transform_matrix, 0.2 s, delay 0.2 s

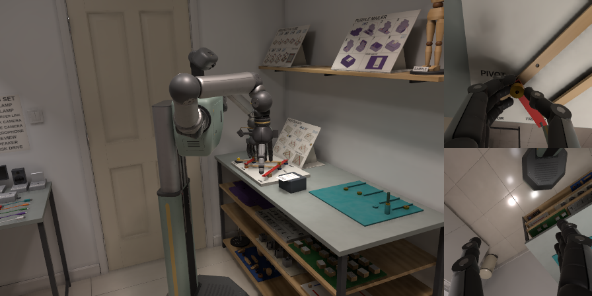R 379 -347 374, 0 -1 -100, 0 100 -1, 126, tips 0 -75 145, 23 74 147, 0 74 147, -23 74 147. L 212 718 72, 0 0 -100, 56 -83 0, 21, tips 0 19 145, 23 -13 146, 0 -20 147, -23 -14 146. Base. Camera 504 -1627 800, -21 94 -27, 98 20 -5
right matrix: -1.000 -0.001 -0.001 0.379 -0.001 1.000 -0.006 -0.347 0.001 -0.006 -1.000 0.374; gripper: 0.126; thumb: 0.000 -0.075 0.145; index: 0.023 0.074 0.147; middle: 0.000 0.074 0.147; ring: -0.023 0.074 0.147
left matrix: 0.826 0.563 0.003 0.212 0.563 -0.826 -0.003 0.718 0.001 0.005 -1.000 0.072; gripper: 0.021; thumb: 0.000 0.019 0.145; index: 0.023 -0.013 0.146; middle: 0.000 -0.020 0.147; ring: -0.023 -0.014 0.146
base: 0.000 0.000 0.000

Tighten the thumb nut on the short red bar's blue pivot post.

right matrix: -1.000 -0.001 0.000 0.379 -0.001 1.000 -0.006 -0.346 0.000 -0.006 -1.000 0.374
left matrix: 0.825 0.566 0.000 0.211 0.566 -0.825 -0.004 0.718 -0.002 0.003 -1.000 0.071; gripper: 0.029; thumb: 0.000 0.025 0.145; index: 0.023 -0.020 0.146; middle: 0.000 -0.025 0.147; ring: -0.023 -0.020 0.146
